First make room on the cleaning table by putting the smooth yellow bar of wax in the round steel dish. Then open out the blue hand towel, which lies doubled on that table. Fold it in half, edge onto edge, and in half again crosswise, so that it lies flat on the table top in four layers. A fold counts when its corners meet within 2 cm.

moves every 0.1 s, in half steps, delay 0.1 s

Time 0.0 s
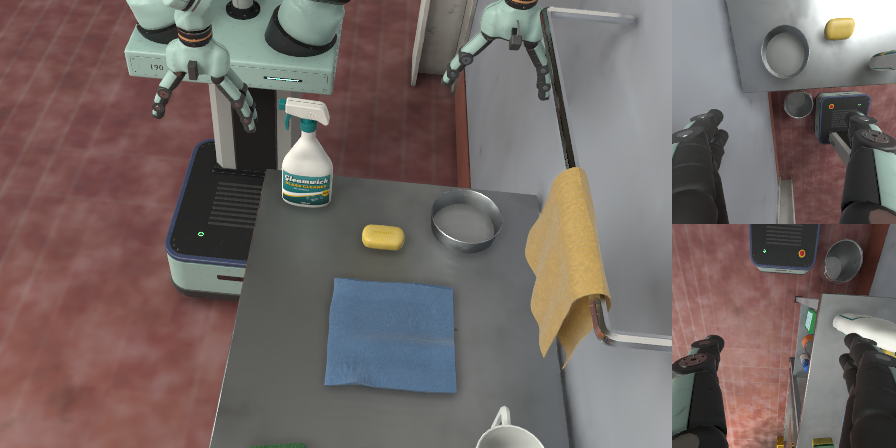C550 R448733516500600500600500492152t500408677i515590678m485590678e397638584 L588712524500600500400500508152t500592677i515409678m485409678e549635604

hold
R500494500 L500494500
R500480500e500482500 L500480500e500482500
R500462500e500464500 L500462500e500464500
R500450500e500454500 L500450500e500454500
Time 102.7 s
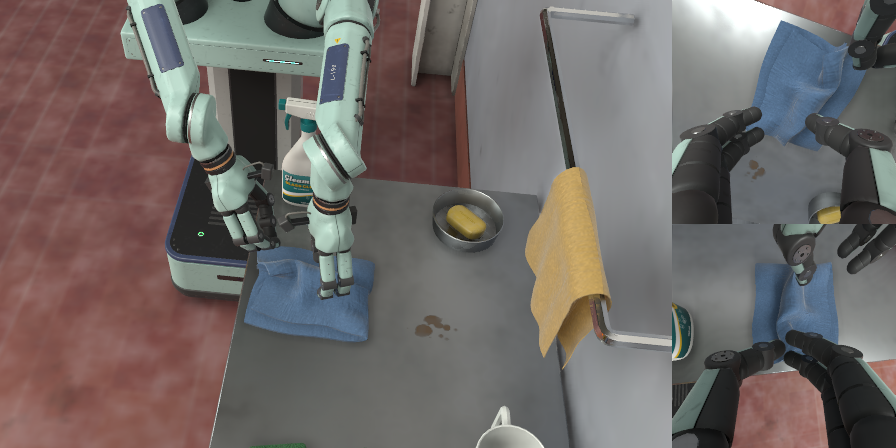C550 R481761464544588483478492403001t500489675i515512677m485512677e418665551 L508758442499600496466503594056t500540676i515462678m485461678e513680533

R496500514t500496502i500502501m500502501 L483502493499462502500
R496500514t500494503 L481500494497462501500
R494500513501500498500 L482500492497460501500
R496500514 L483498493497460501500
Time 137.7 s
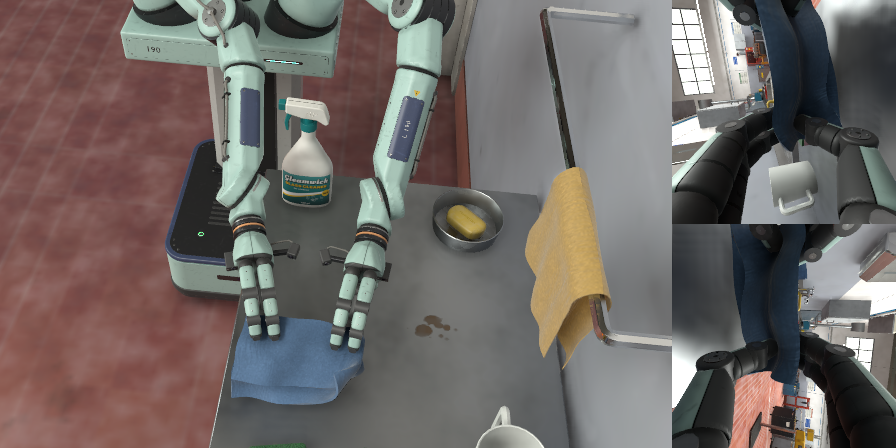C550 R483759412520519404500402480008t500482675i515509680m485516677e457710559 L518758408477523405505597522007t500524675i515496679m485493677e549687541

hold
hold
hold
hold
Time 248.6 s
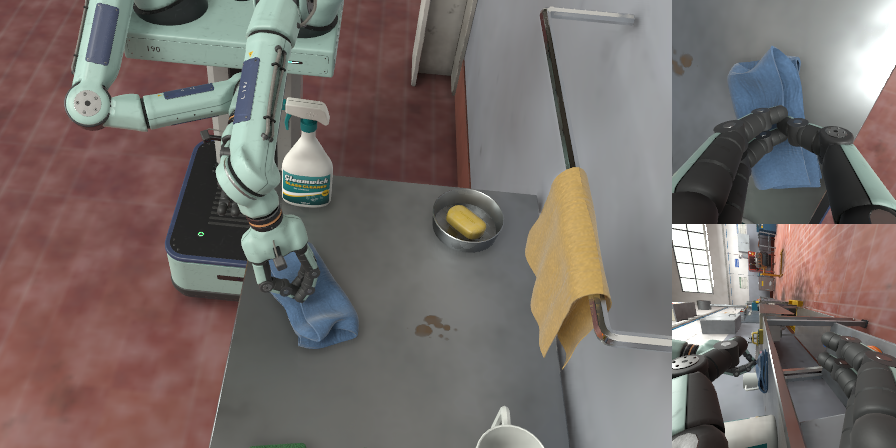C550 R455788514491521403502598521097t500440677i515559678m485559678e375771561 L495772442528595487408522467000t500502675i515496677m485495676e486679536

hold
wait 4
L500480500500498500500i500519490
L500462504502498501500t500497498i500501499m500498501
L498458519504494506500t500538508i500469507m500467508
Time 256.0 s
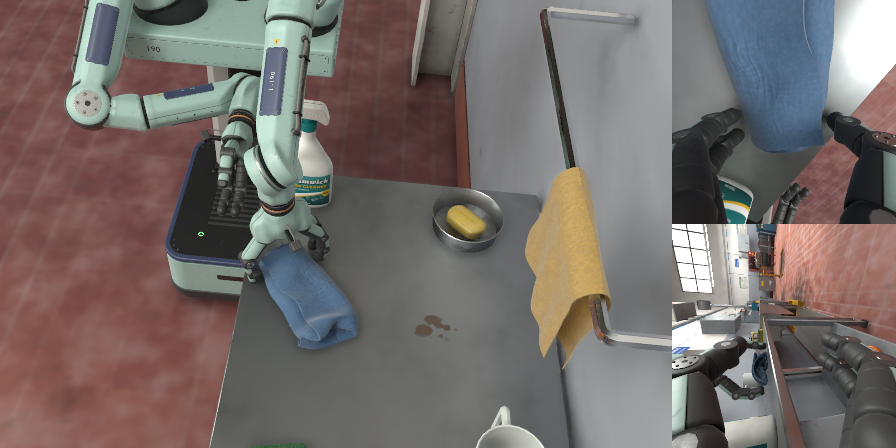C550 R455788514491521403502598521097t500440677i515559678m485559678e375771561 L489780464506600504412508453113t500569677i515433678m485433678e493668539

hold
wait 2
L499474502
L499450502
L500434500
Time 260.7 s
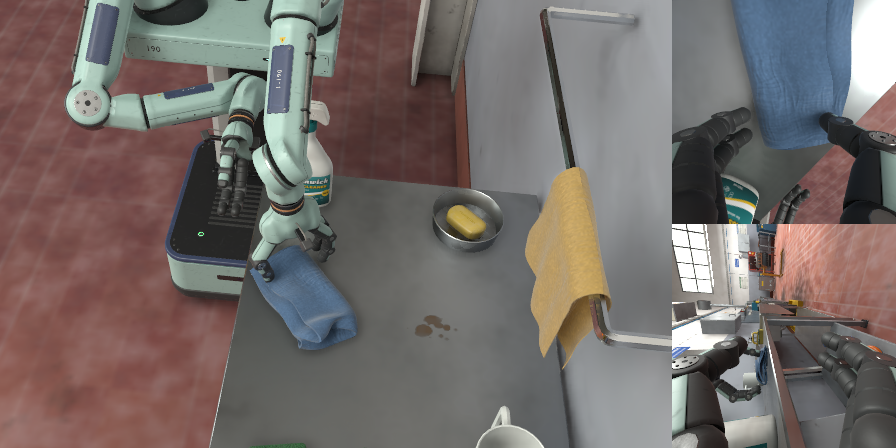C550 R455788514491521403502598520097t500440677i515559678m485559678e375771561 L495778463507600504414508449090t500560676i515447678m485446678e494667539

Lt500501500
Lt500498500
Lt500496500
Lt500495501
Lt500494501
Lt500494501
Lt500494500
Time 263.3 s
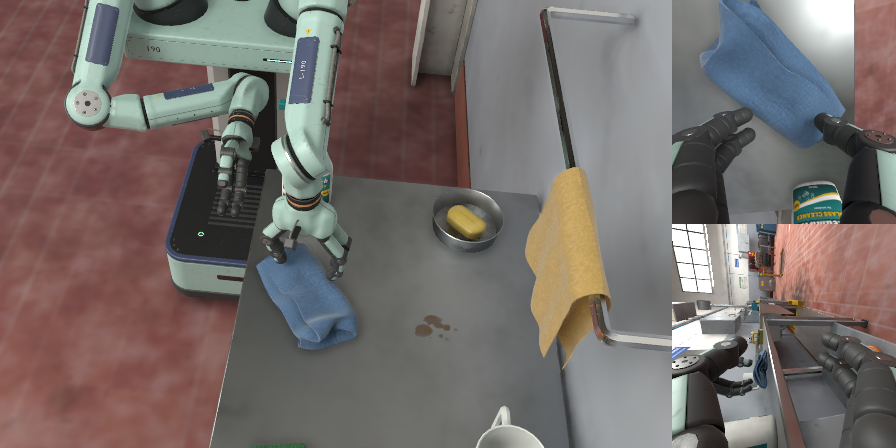C550 R455788514491521403502598521097t500440677i515559678m485559678e375771561 L501769456504600501405504530080t500552676i515449678m485449678e506667538

L510502487501538503500
L510502487501538503500
L512502488501538503500
L509504489501538503500
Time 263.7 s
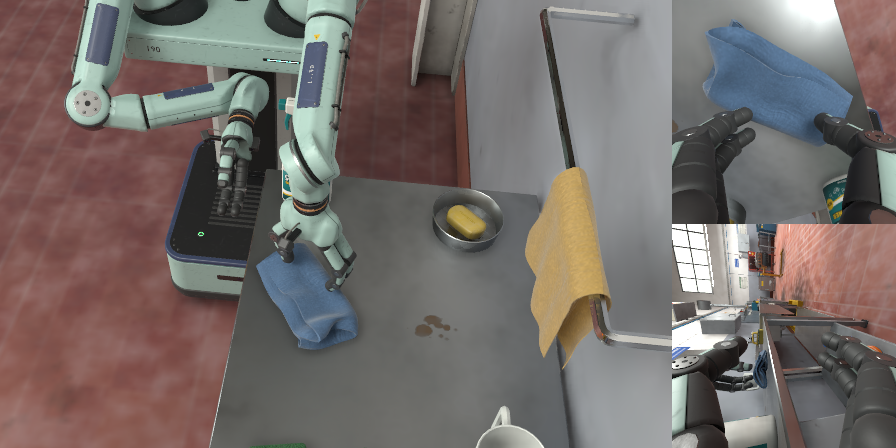C550 R455788514491521403502598521097t500440677i515559678m485559678e375771561 L503770453503600500417502555080t500552676i515449678m485449678e509671536

L511508490499536502500
L509516489499536502500
L508526492501536503500
L504536495502528501500
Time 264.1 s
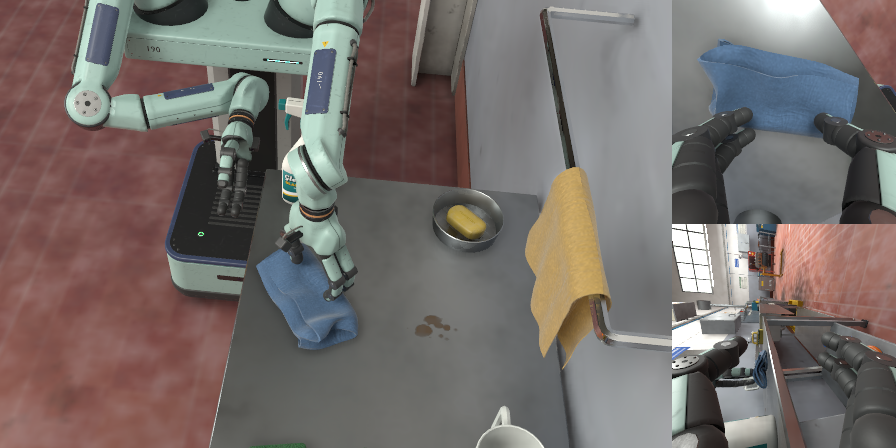C550 R455788514491521403502598521097t500440677i515559678m485559678e375771561 L505772451501600500434501575080t500552676i515449678m485449678e512675535

L501536498500518500500
L500528500
L502514501
L502508501500500500500
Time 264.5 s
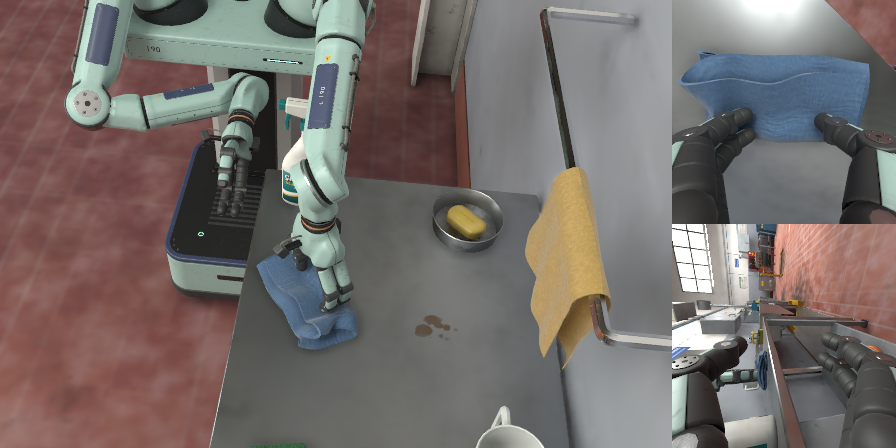C550 R455788514491521403502598520097t500440677i515559678m485559678e375771561 L505778451501600500444501583080t500552676i515449678m485449678e512678534

L502506501
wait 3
L497506501m500500501
L483506504
L465506505
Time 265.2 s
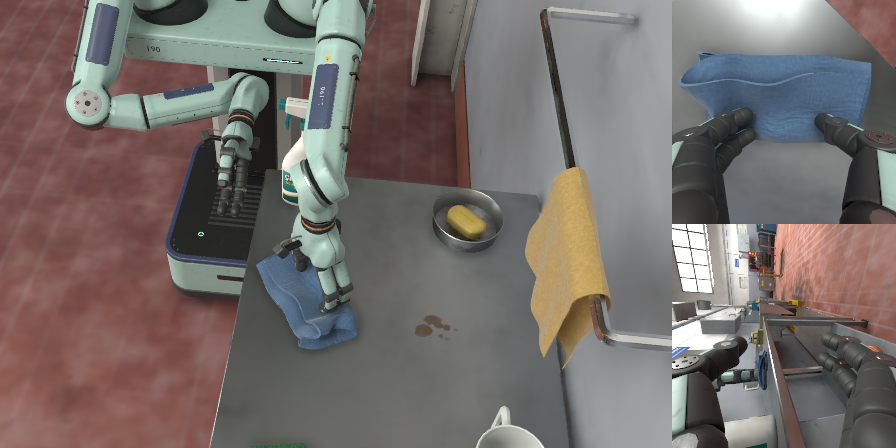C550 R455788514491521403502598520097t500440677i515559678m485559678e375771561 L505778451501600499444501583080t500552676i515449678m485449678e512678534

L454504506
L452504505
L452504505
L452504505
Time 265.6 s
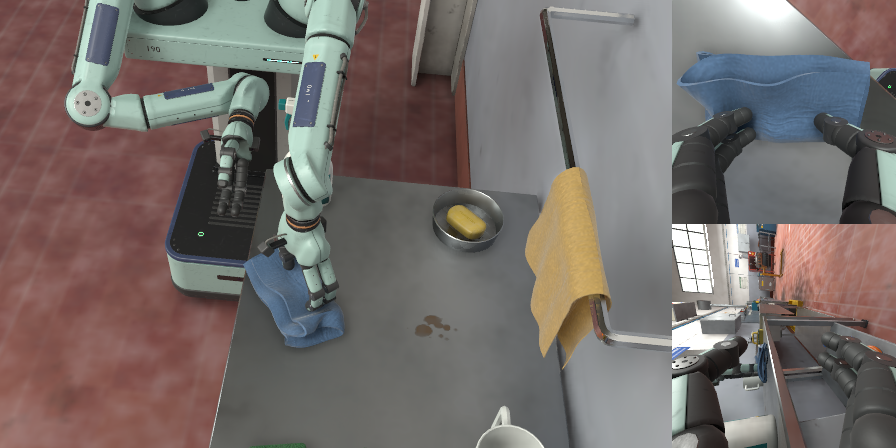C550 R455788514491521403502598521097t500440677i515559678m485559678e375771561 L496778451501600500444501583080t500551676i515449678m485449679e507677534

L452504505t500501501m500501500
L454504506i500501500
L455504504i500501499m500501499
L456504505
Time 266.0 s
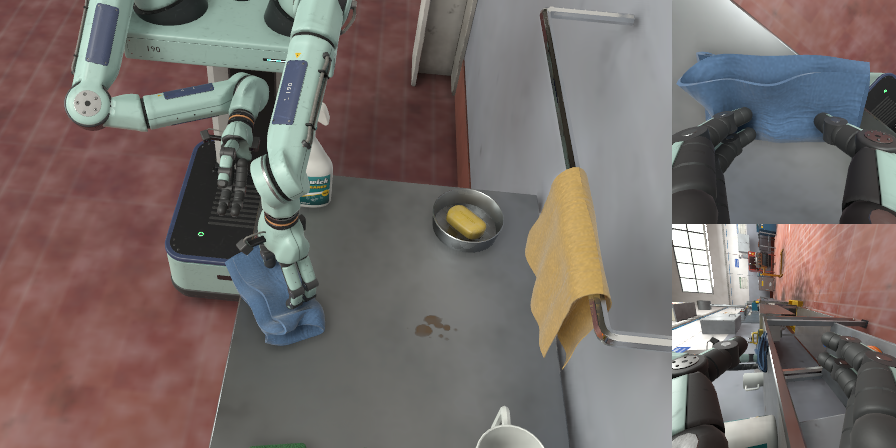C550 R455788514491521403502598521097t500440677i515559678m485559678e375771561 L487778452501600500444501583080t500552677i515449678m485450678e502677534

L472504503
L488504502t500501500
Lm500499500
Li500501501
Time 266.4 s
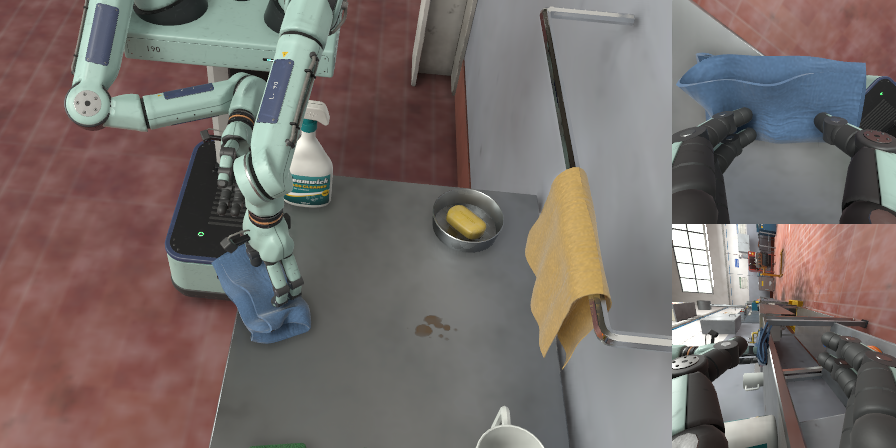C550 R455788514491521403502598521097t500440677i515559678m485559678e375771561 L483778453501600500444501583079t500552677i515450677m485450678e500677534

hold
L499504502500492500500m500499501
L499504506500482500500
L500504511500472500500t500501499
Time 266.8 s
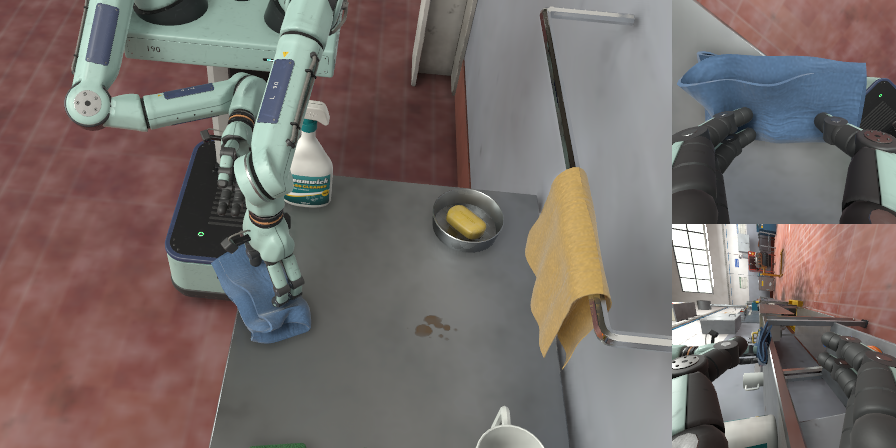C550 R455788514491521403502598521097t500440677i515559678m485559678e375771561 L482778453501600500440501580080t500552677i515450678m485449678e500677534

L501502513500466500500t500500499
L501502513500464500500
L502504512500468500500
L501504509502476501500
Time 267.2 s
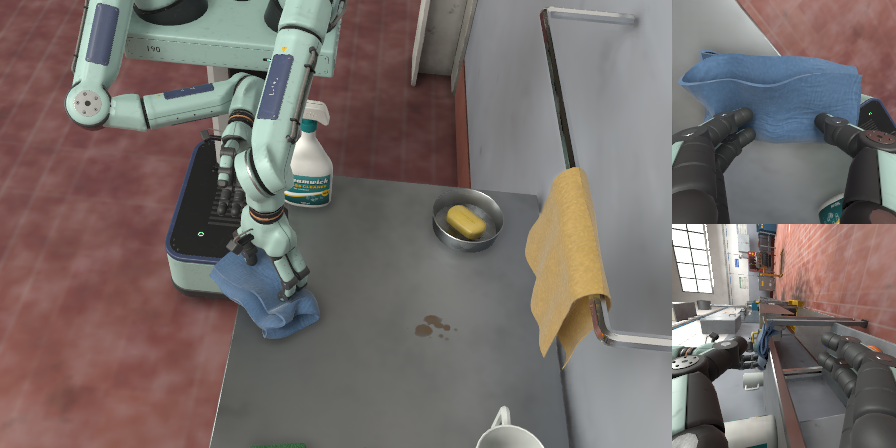C550 R455788514491521403502598520097t500440677i515559678m485559678e375771561 L483778455501600499423501564080t500552676i515450678m485449678e499673536

Li500500501
hold
Lt500500501
Li500499500m500501500
L504504502
L516504498500502500500i500499499
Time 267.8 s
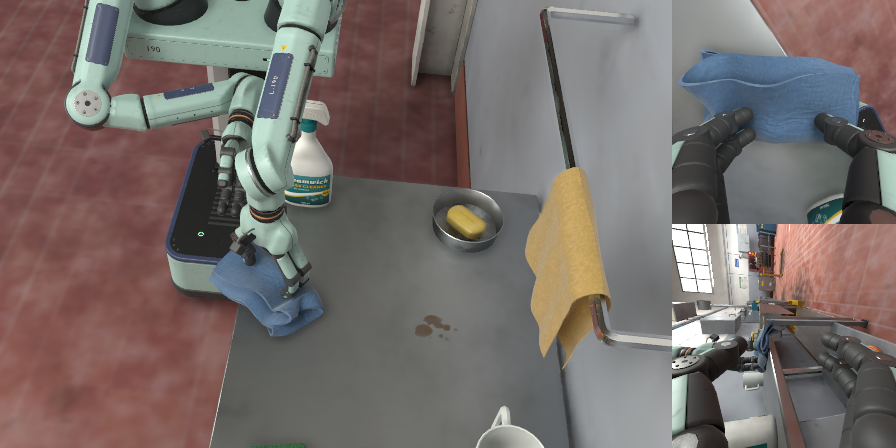C550 R455788514491521403502598521097t500440677i515559678m485559678e375771561 L483778456501600500420501560080t500552677i515450679m485449678e499673536

L530504496500506500500
L538504492500508500500
L539504491502510501500
L541504491502510501500m500499499
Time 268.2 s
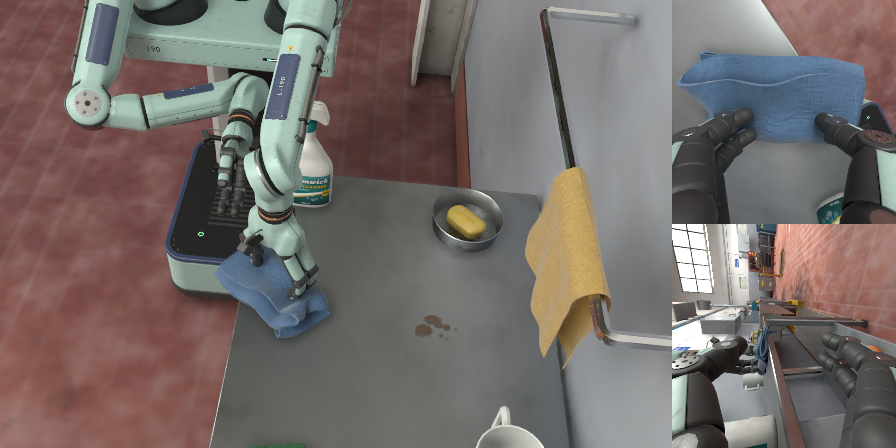C550 R455788514491521403502598521097t500440677i515559678m485559678e375771561 L488778455501600500423501564080t500553677i515450678m485450678e503674535

L541504490500510500500
L544504488500512500500
L544504488500516500500
L545504487500518500500i500498501m500499501
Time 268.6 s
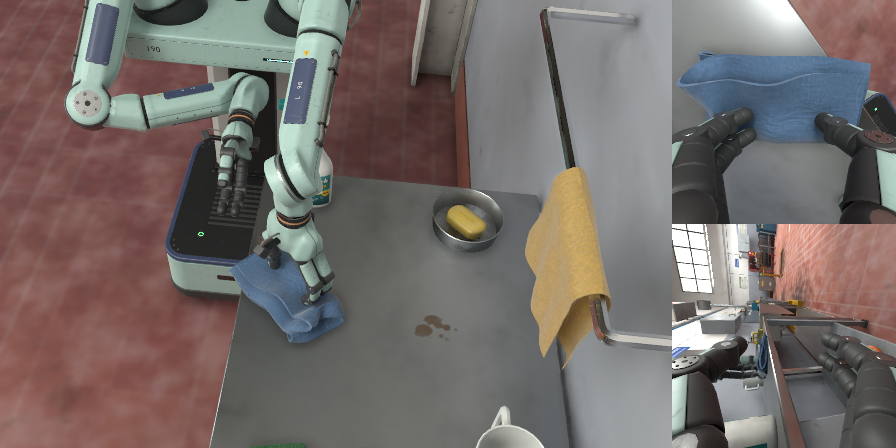C550 R455788514491521403502598521097t500440677i515559678m485559678e375771561 L496778453501600500429500571080t500553677i515450678m485450677e507676534

L548504486500520500500t500499499
L550504485500524500500m500499501
L551504483501526498500
L546504483501526498500t500499500
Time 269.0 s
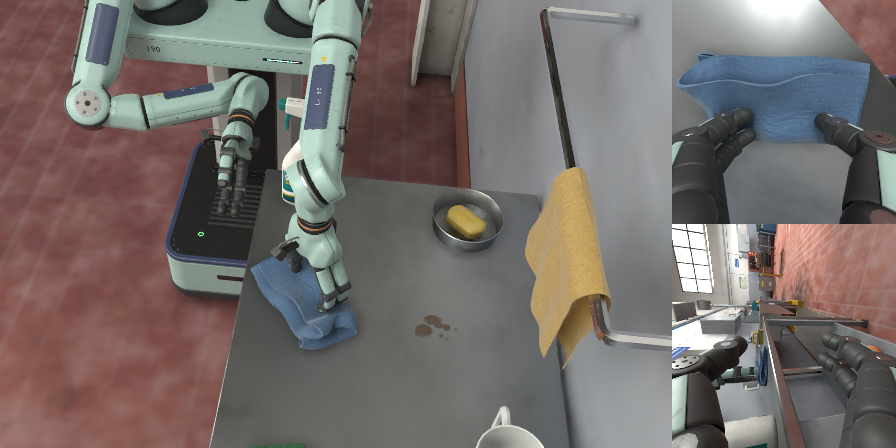C550 R455788514491521403502598521097t500440677i515559678m485559678e375771561 L504778450500600500440500580080t500552676i515449678m485450678e511679534

L541504485500522500500
L526504490500514500500m500499500
L512504497
Li500499500
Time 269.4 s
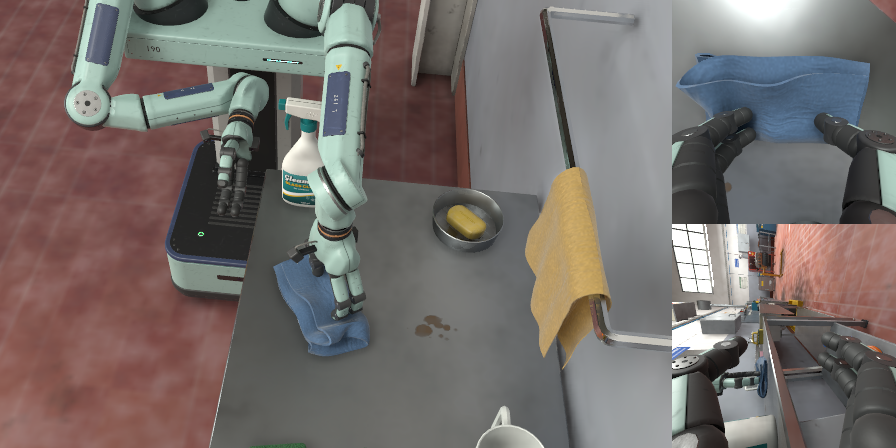C550 R455788514491521403502598521097t500440677i515559678m485559678e375771561 L512778447501600500453501588080t500552676i515449678m485450678e515684532

hold
L500500500500500500500
L500490500t500500501
L500474500500498500500
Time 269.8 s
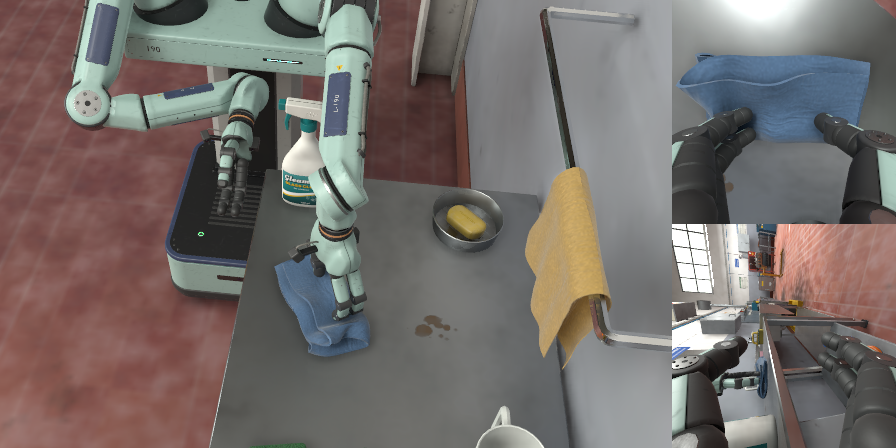C550 R455788514491521403502598521097t500440677i515559678m485559678e375771561 L512777447501600499453501588080t500552676i515449678m485449678e515683533

L500458500
L500448500i500500499
L499446502i500501500m500501500
L499450502
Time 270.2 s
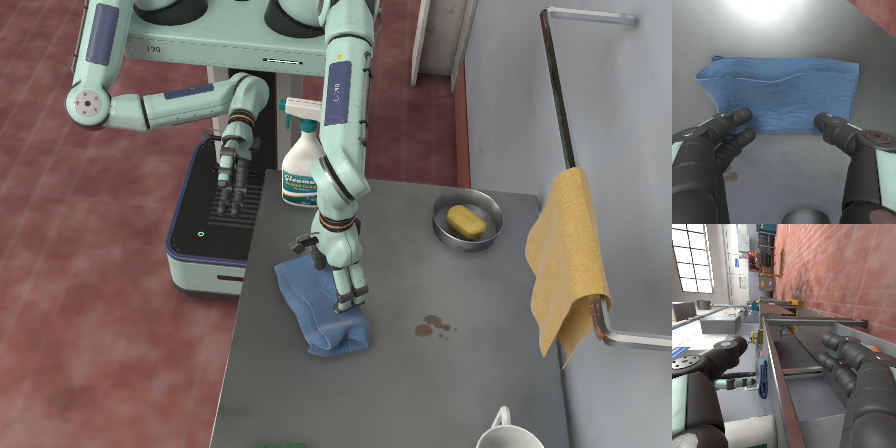C550 R455788514491521403502598520097t500440677i515559678m485559678e375771561 L512769447501600499453501588080t500552677i515449678m485449678e515678534

L500462500
hold
hold
hold
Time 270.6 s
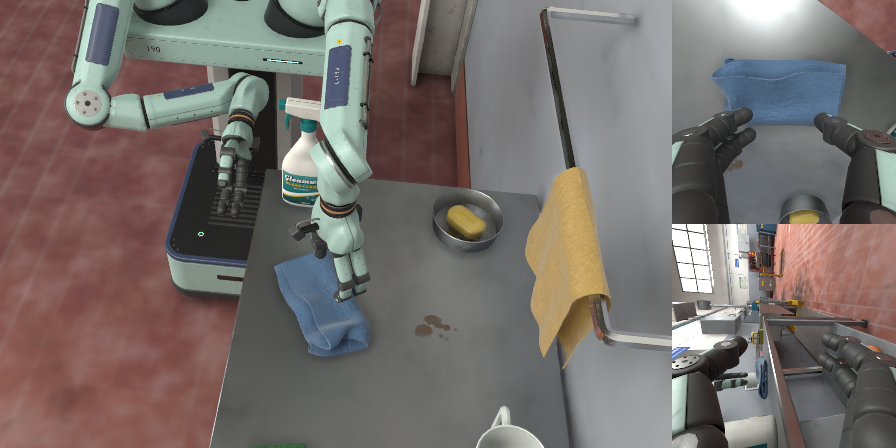C550 R455788514491521403502598521097t500440677i515559678m485559678e375771561 L512763447501600499453501588080t500552677i515450678m485450678e514676535

hold
L502500494497488501500t500502500i500498500m500498500
L504502486493476501500t500506500i500494500m500494500
L504502480489468500500t500509500i500491500m500491500
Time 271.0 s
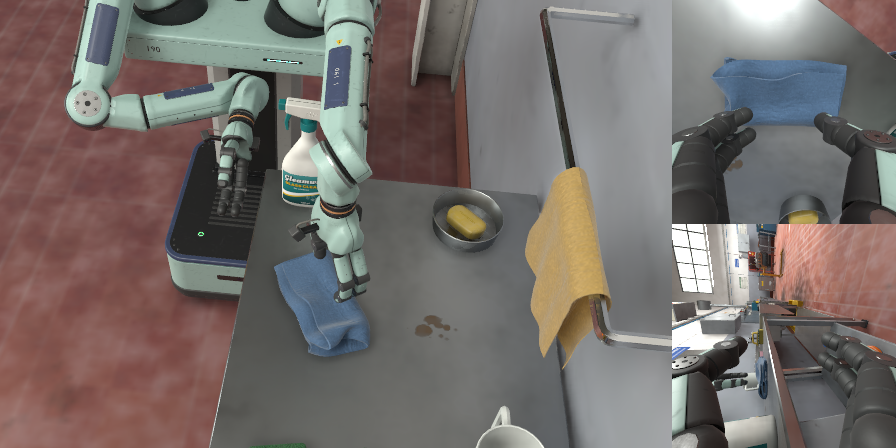C550 R455788514491521403502598521097t500440677i515559678m485559678e375771561 L513763446500600498448502585081t500553677i515449678m485449678e514676535

L504502480489466500500t500511500i500489500m500489500
L504500480488464502500t500511500i500488500m500488500
L504502480487464501500t500512500i500488500m500488500
L504502480487464501500t500512500i500488500m500488500
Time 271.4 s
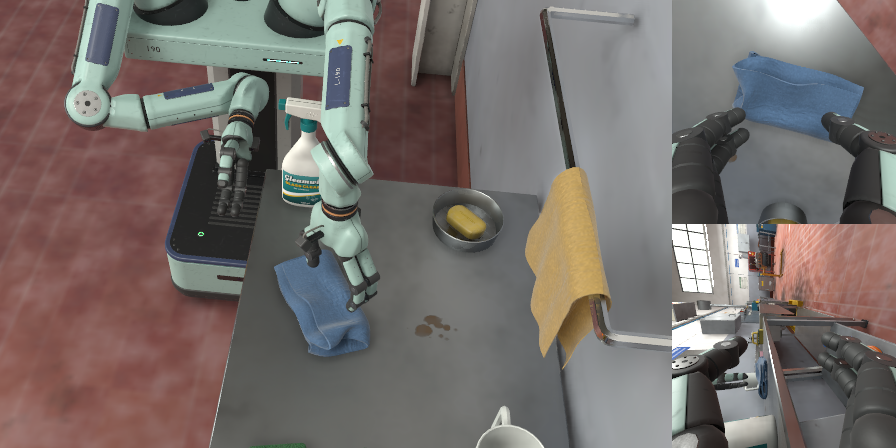C550 R455788514491521403502598521097t500440677i515559678m485559678e375771561 L514763442501600491428507569107t500565677i515436679m485436678e514675535

L502500479489464500500t500512500i500489500m500489500
L504502480489464500500t500511499i500489499m500489499
L505504478487464501500t500510500i500489500m500489500
L504502480487464501500t500508500
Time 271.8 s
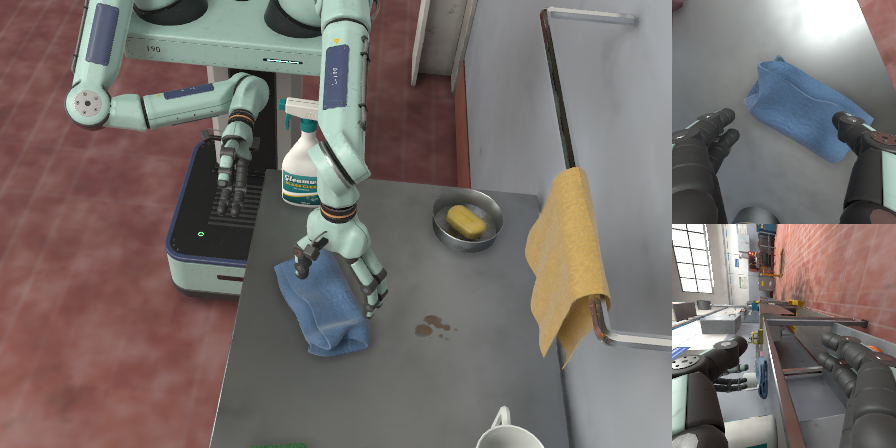C550 R455788514491521403502598521097t500440677i515559678m485559678e375771561 L515764437505599484413512547135t500580677i515422678m485422678e512674535

L502500479488466502500t500506500i500495500m500495500
L502502479489466500500t500502500
L503502477487464499500
L503502477487464499500
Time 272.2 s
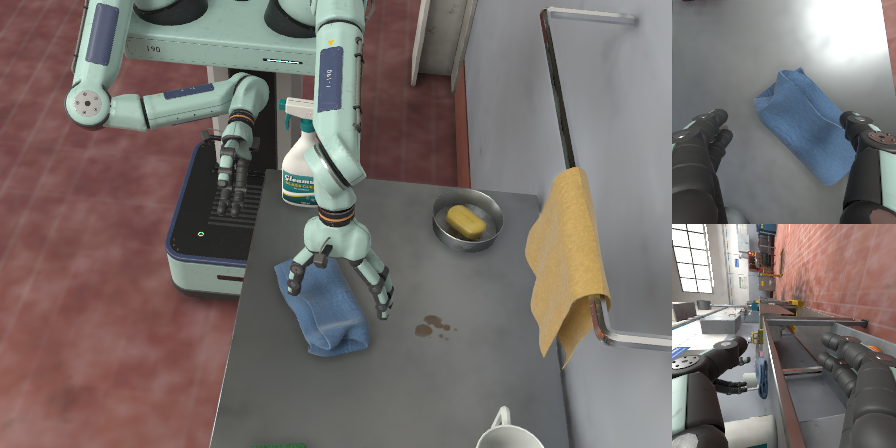C550 R455788514491521403502598521097t500440677i515559678m485559678e375771561 L515764433509597477404515522148t500586677i515416678m485416678e509675535

L502502479488464502500
L504504480488464502500
L504502480487464499500
L502502479487466499500
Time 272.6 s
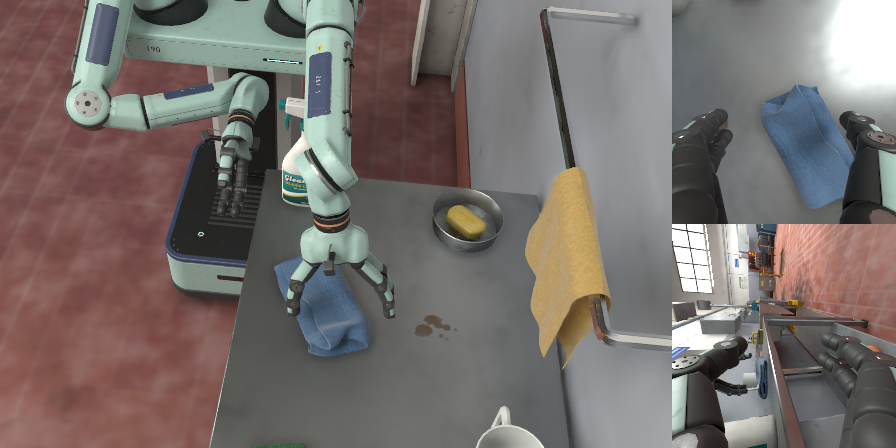C550 R455788514491521403502598521097t500440677i515559678m485559678e375771561 L516765428515595473401515495148t500586677i515416678m485416678e505678534

L503500477487466499500
L504502480489466500500
L502502481491472501500
L498502488494484499500
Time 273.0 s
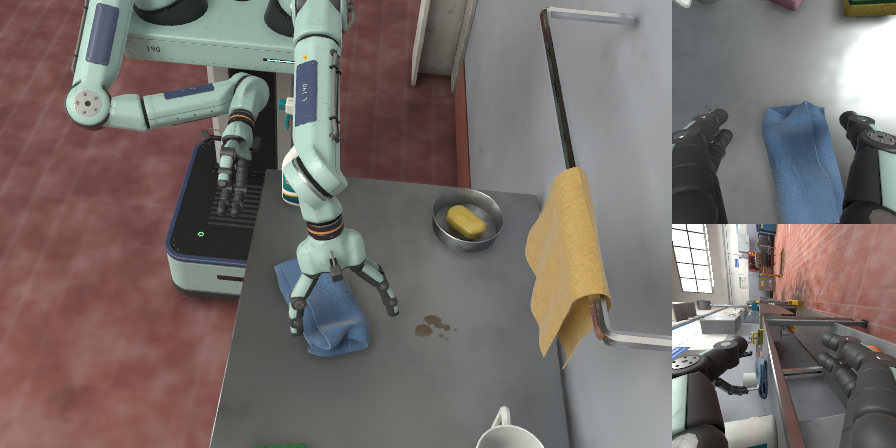C550 R455788514491521403502598521097t500440677i515559678m485559678e375771561 L517765424523593470406513470148t500586677i515415678m485416678e501685532

hold
hold
L502498501500500500500
hold
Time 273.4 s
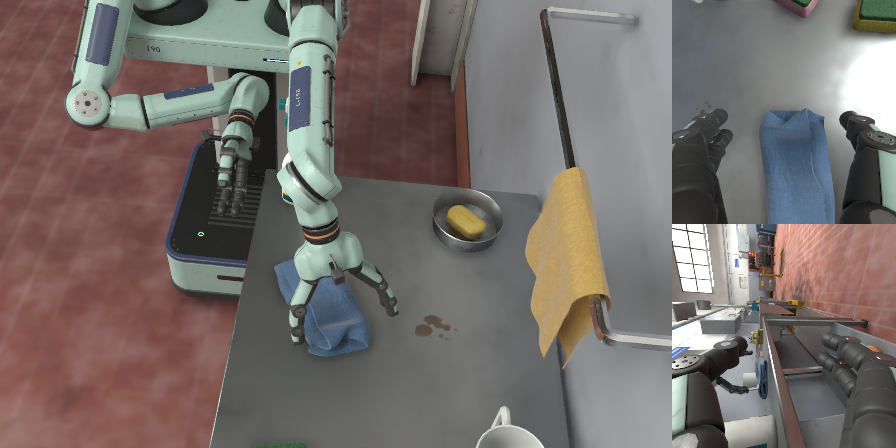C550 R455788514491521403502598521097t500440677i515559678m485559678e375771561 L517765423524592469407513465148t500586677i515416678m485416678e500685532

hold
L503526503
L506550507
L508558508
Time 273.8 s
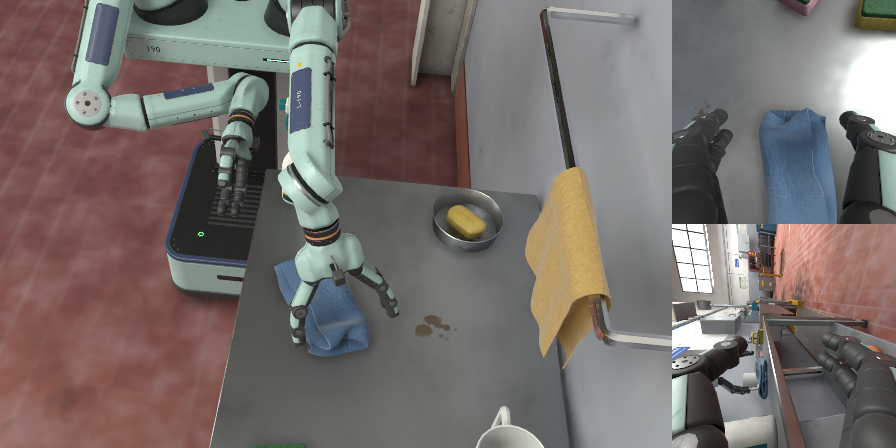C550 R455788514491521403502598521097t500440677i515559678m485559678e375771561 L518770424524592469407513465148t500586677i515415678m485416678e501687532

L503544503
L501536503
L500530500
L502518501
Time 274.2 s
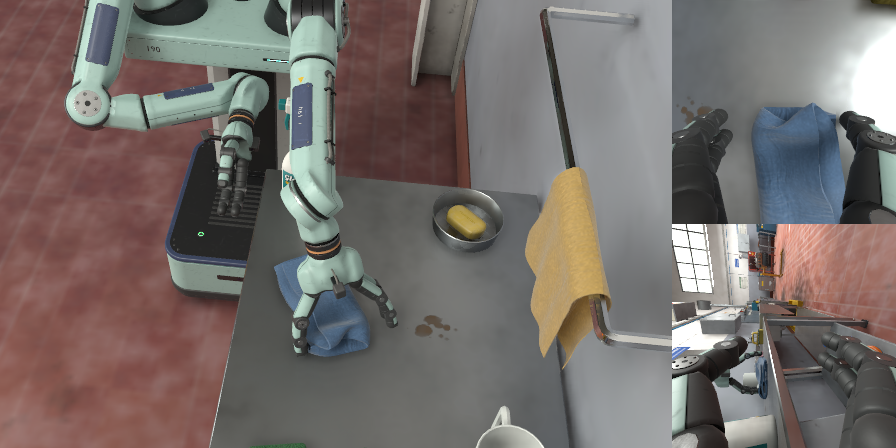C550 R455788514491521403502598521097t500440677i515559678m485559678e375771561 L518778424524592469407513465148t500586677i515415678m485416678e501690531

hold
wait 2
Li500504500m500505500
Li500514503m500515503
Li500514503m500515503
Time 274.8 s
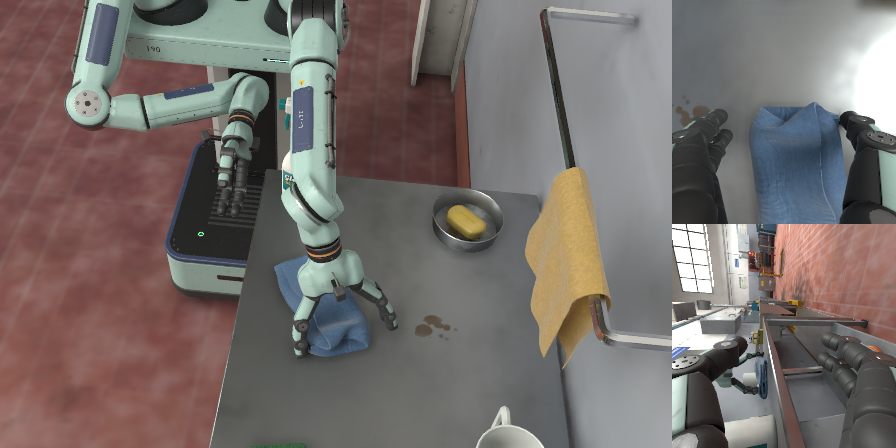C550 R455788514491521403502598521097t500440677i515559678m485559678e375771561 L519779424524592469407513465146t500586677i515418679m485419678e501690531

Li500514502m500514502
Li500510500m500510500
Li500508500m500508500
Lt500500499i500507499m500507499
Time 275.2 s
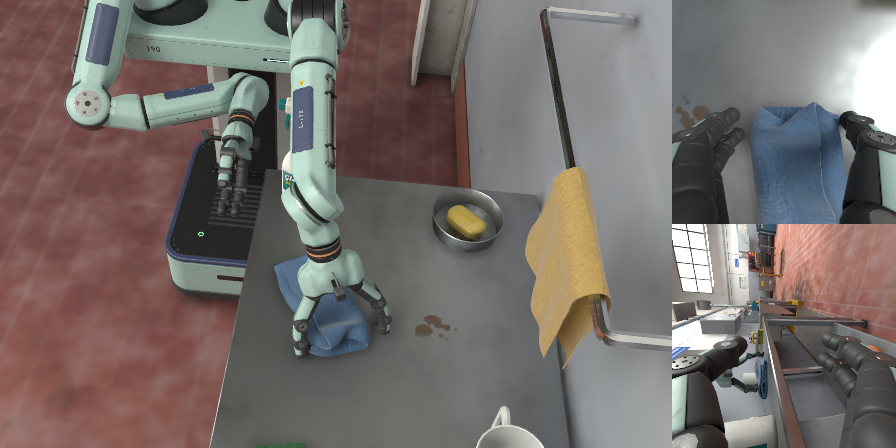C550 R455788514491521403502598521097t500440677i515559678m485559678e375771561 L519779424524592469407513465129t500586677i515434681m485435681e501690531

Li500507499m500507499
Li500507499m500506499
Li500507498m500506498
Li500506498m500505498
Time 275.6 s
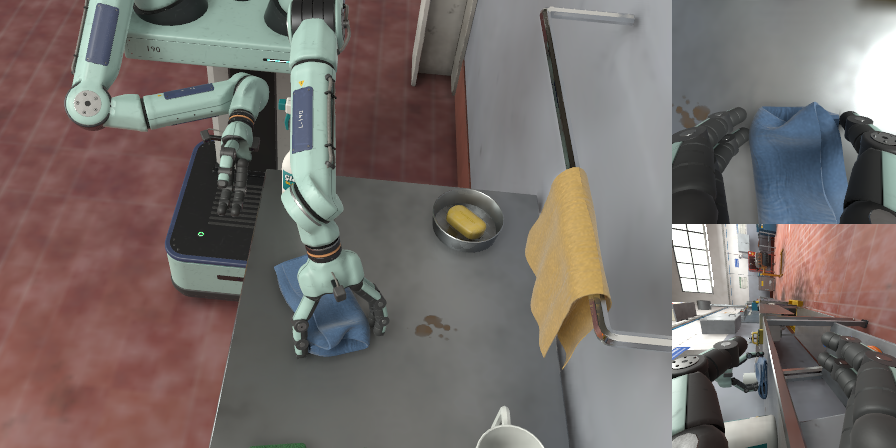C550 R455788514491521403502598521097t500440677i515559678m485559678e375771561 L519779424524592469407513465121t500586676i515442680m485442680e501690531

hold
hold
hold
L498496499502500494500
L496492498505500489500
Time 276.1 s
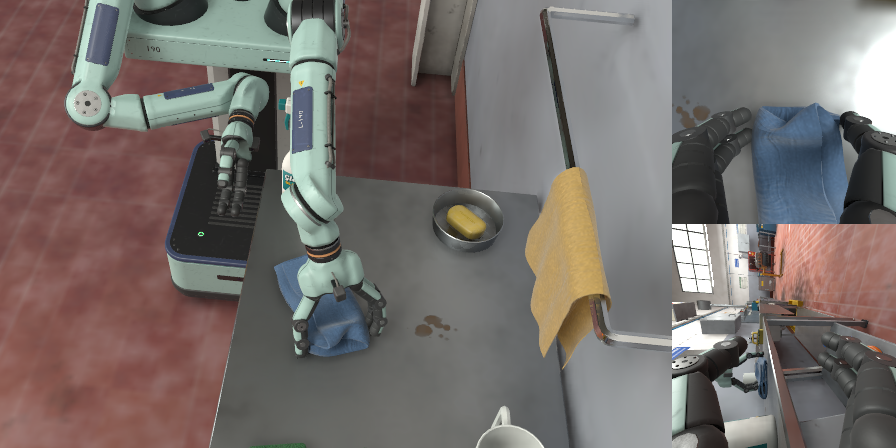C550 R455788514491521403502598521097t500440677i515559678m485559678e375771561 L519779424525592469407513465116t500586676i515448678m485447678e500691531

L494492498504500491500
L498496499
hold
hold
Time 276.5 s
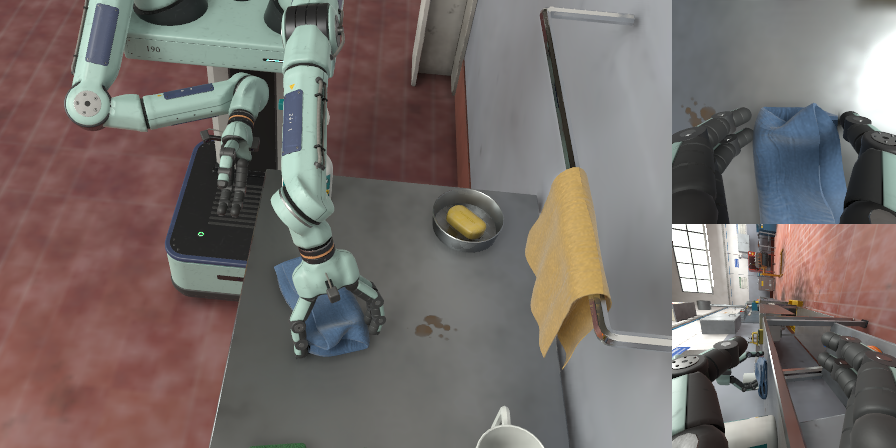C550 R455788514491521403502598521097t500440677i515559678m485559678e375771561 L518778424529591471408519466116t500586676i515448678m485447678e499694530

hold
hold
Li500516500m500515500
hold
Li500515500m500515500
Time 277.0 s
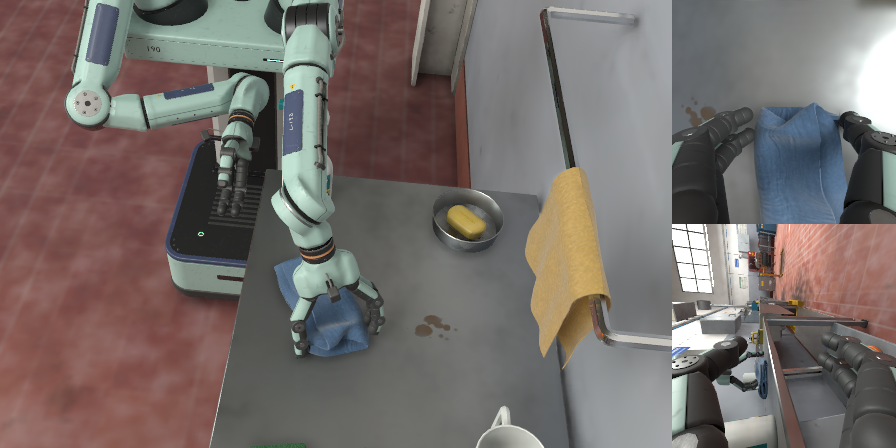C550 R455788514491521403502598521097t500440677i515559678m485559678e375771561 L518778424529591471408519466106t500586676i515458678m485457678e499694530

Lm500509500
Lm500505500
hold
hold
hold
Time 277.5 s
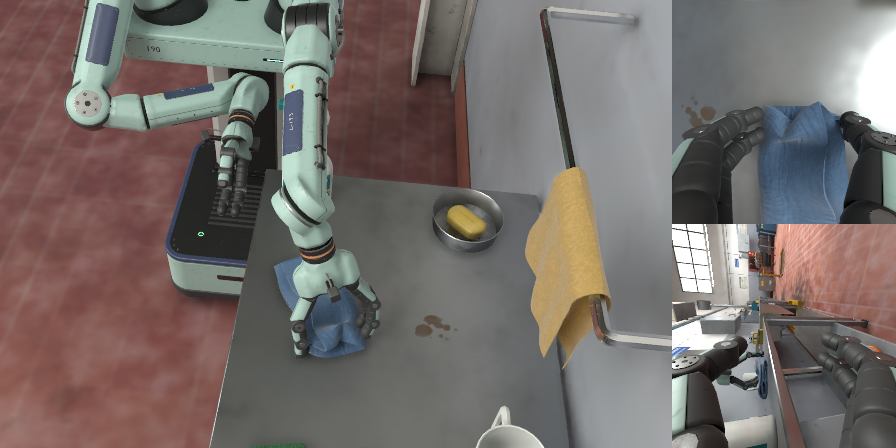C550 R455788514491521403502598521097t500440677i515559678m485559678e375771561 L518778424529591471408519466099t500587676i515465678m485465678e499694530

hold
L500482500
L500462500
L500448500
L499448502
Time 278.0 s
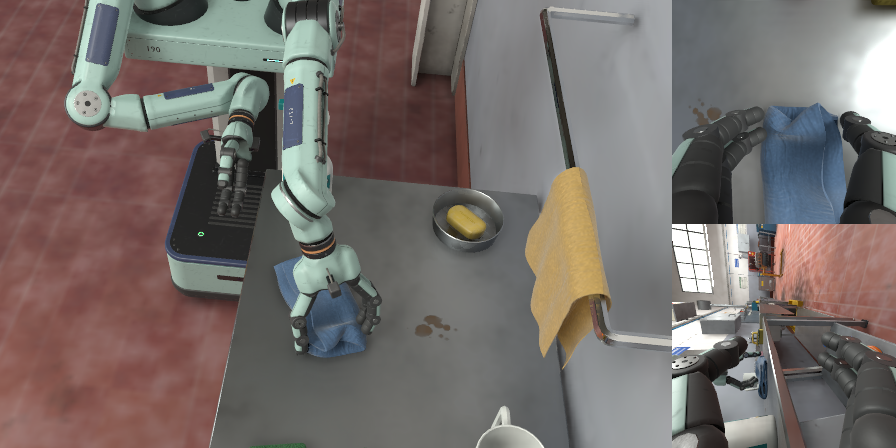C550 R455788514491521403502598521097t500440677i515559678m485559678e375771561 L518772424529591471408519466099t500586676i515465678m485465678e499690531

L500450500
L500456500
L500474500
hold
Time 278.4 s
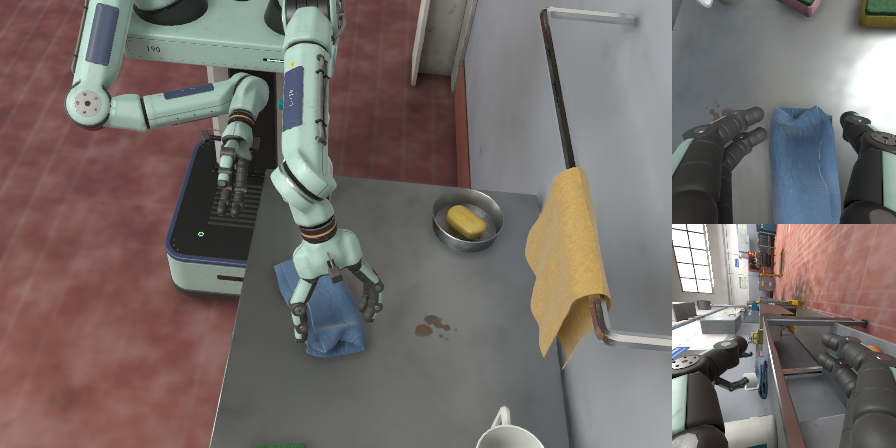C550 R455788514491521403502598521097t500440677i515559678m485559678e375771561 L518763424529591471408518466099t500586676i515465678m485465678e499687532

hold
L500500500
hold
hold
L500498500
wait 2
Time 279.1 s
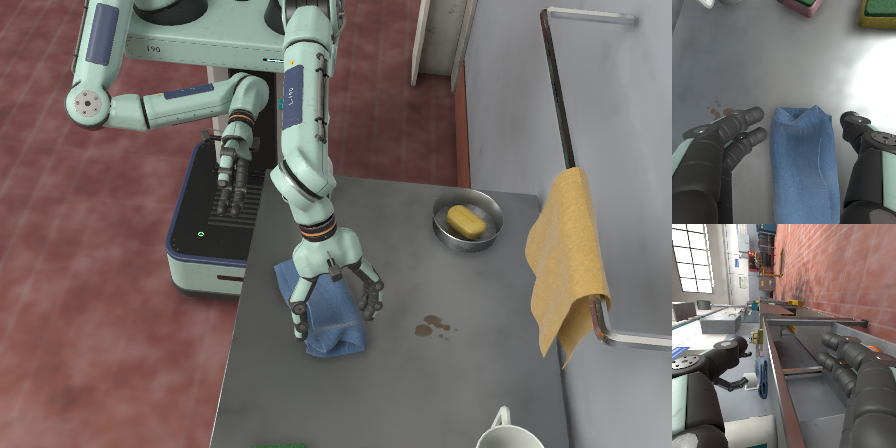C550 R455788514491521403502598521097t500440677i515559678m485559678e375771561 L518763424529591471408519466099t500586676i515465678m485465678e499686532

hold
L497500497499502502500t500488501i500502500m500502500
L493500495499504502500t500480500i500503500
L492502494497504501500t500479500
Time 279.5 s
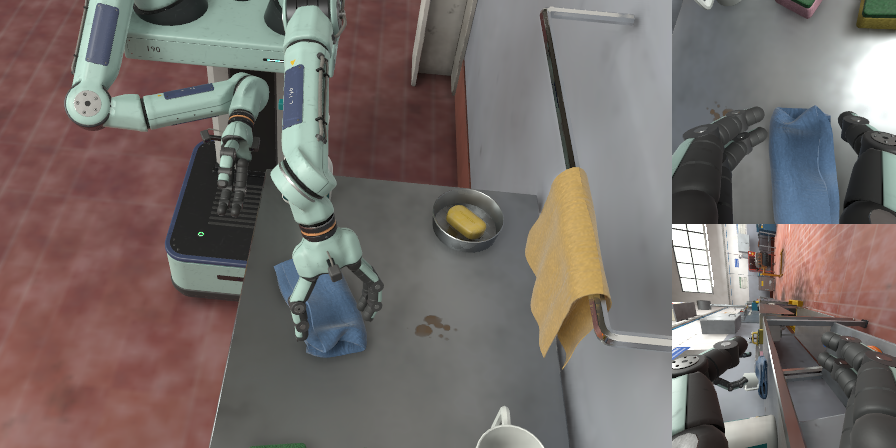C550 R455788514491521403502598521097t500440677i515559678m485559678e375771561 L517763423528591471407518467087t500576677i515466678m485466678e499686532

L492502494497504503500t500484499
L492502494497506503500t500488500
L492502494t500488500
L492502494499504502500t500488500
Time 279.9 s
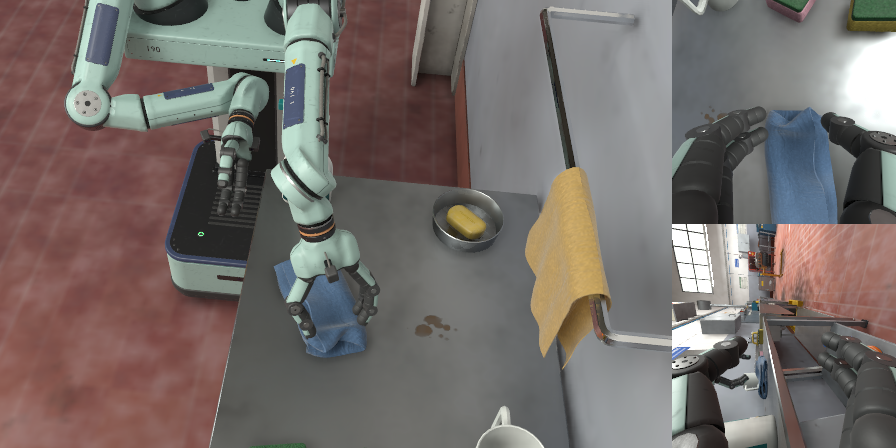C550 R455788514491521403502598521097t500440677i515559678m485559678e375771561 L516764422526591468406516469067t500557676i515468678m485467678e499685532

L490502493498506504500t500488500
L492502494497506503500t500489500
L493502495497504503500t500489500
L492500494497504503500t500489500
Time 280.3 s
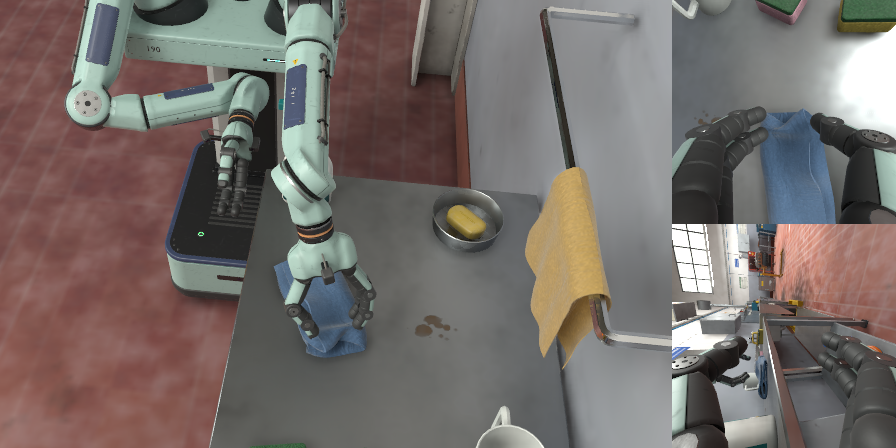C550 R455788514491521403502598521097t500440677i515559678m485559678e375771561 L514764421523591466405514473053t500543676i515468678m485467678e499685532

L492502494499504502500t500498500i500502500m500503500
L492502494499504502500t500491498i500509498m500509498
L492504494497506501500t500498500i500499500m500500501
L492502494497506503500i500499500m500499500
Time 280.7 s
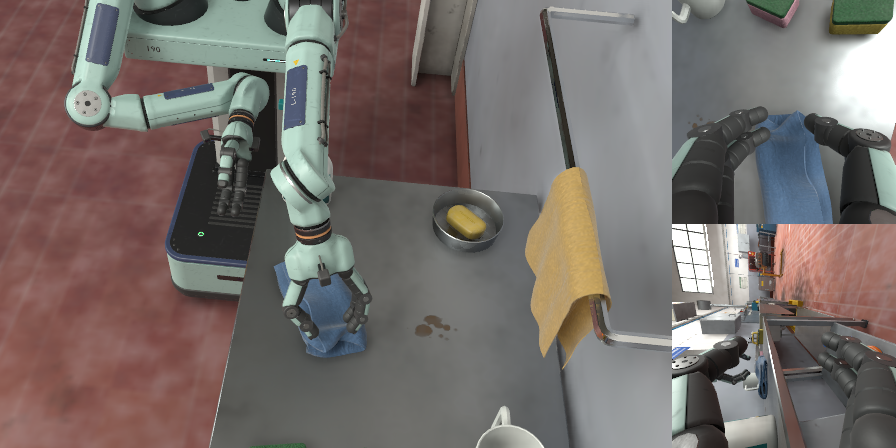C550 R455788514491521403502598521097t500440677i515559678m485559678e375771561 L512765419521591464404512476040t500535676i515472677m485472677e500685532

L492500494t500499501i500495501m500495501
L495500496499502502500
hold
hold
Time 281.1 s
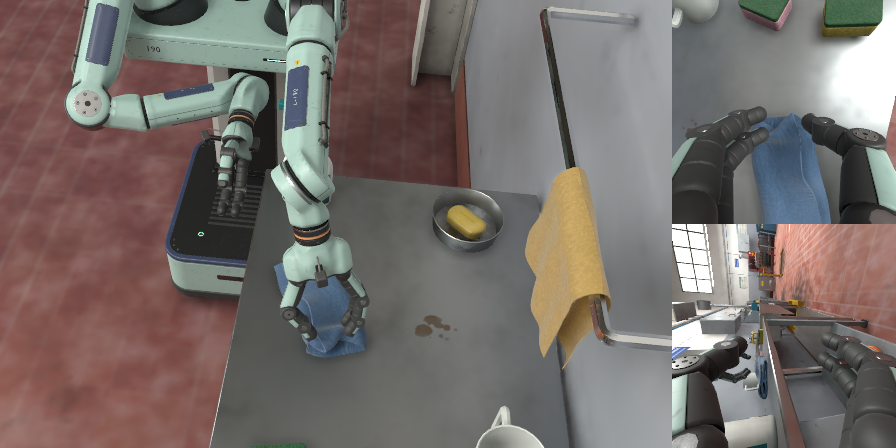C550 R455788514491521403502598521097t500440677i515559678m485559678e375771561 L511765419519591463403511477044t500534677i515468678m485468678e500685532

hold
hold
L501502498497508507500
L503502499496514515500
L505500498494520519500
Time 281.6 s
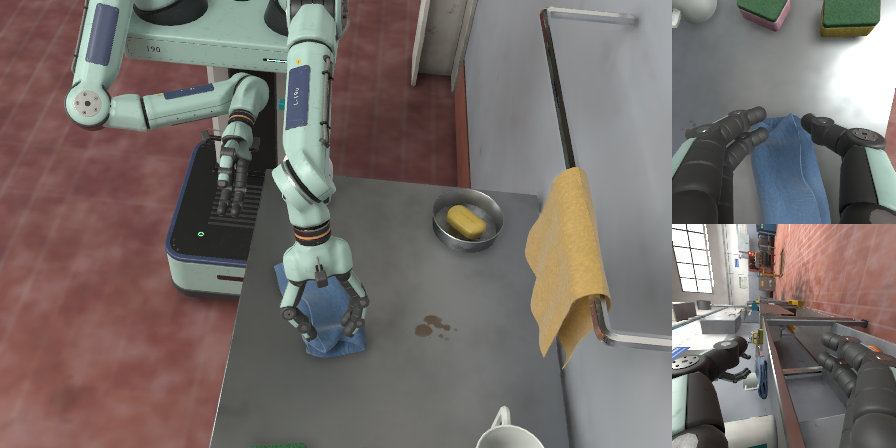C550 R455788514491521403502598521097t500440677i515559678m485559678e375771561 L511765418515591461402507481044t500534677i515468678m485467678e503682533

L505500498492524523500
L503500497492524525500
L505500498492524525500
L504502495492524525500
